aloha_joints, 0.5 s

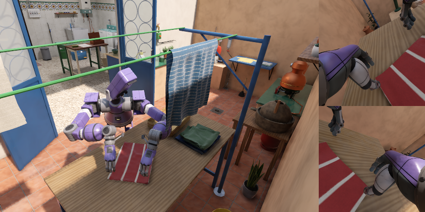R joints 119 21 -71 94 47 -92 66, 627 -12 93, 5 0 -100, 100 -2 5, 49, tips 15 15 125, 21 79 125, 4 79 126, -12 80 122. L joints 117 42 -65 78 77 -67 3, 682 180 93, 5 -2 -100, -86 51 -5, 49, tips 15 -15 125, 21 -78 125, 4 -79 126, -13 -79 121. Torso joints 261. Base. Camera 1461 102 995, -85 16 -50, 17 99 4
[2.048, 0.725, -1.128, 1.366, 1.342, -1.175, 0.047, 0.51, 0.015, -0.015, 0.125, 0.021, -0.078, 0.125, 0.004, -0.079, 0.126, -0.013, -0.079, 0.121, 2.085, 0.363, -1.241, 1.638, 0.813, -1.603, 1.147, 0.52, 0.015, 0.015, 0.125, 0.021, 0.079, 0.125, 0.004, 0.079, 0.126, -0.012, 0.080, 0.122, 0.261, 0.000, 0.000, 0.000]

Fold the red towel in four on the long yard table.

[2.039, 0.709, -1.140, 1.349, 1.315, -1.172, 0.074, 0.49, 0.015, -0.016, 0.125, 0.021, -0.079, 0.125, 0.004, -0.078, 0.126, -0.013, -0.078, 0.121, 2.072, 0.344, -1.251, 1.607, 0.797, -1.603, 1.163, 0.49, 0.015, 0.015, 0.125, 0.021, 0.078, 0.125, 0.004, 0.078, 0.126, -0.012, 0.079, 0.122, 0.261, 0.000, 0.000, 0.000]
